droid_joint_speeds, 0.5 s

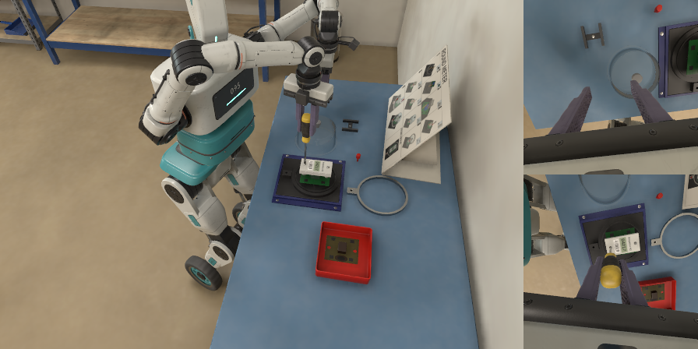R joints 148 0 -125 85 -26 77 142, 395 17 235, 0 0 -100, 100 7 0, 29. L joints 125 67 -96 126 -63 102 -96, 320 270 181, 0 0 -100, 38 -92 0, 73. Torso joints 321. Base. Camera 829 -788 1057, -40 53 -75, 82 56 -5

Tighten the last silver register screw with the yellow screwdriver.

[-0.08, 0.06, 0.14, -0.03, -0.13, 0.09, -0.46, 1.00, 0.00, 0.00, 0.00, 0.00, 0.00, 0.00, 0.00, 0.43, 0.000, 0.000, 0.000, 0.000]
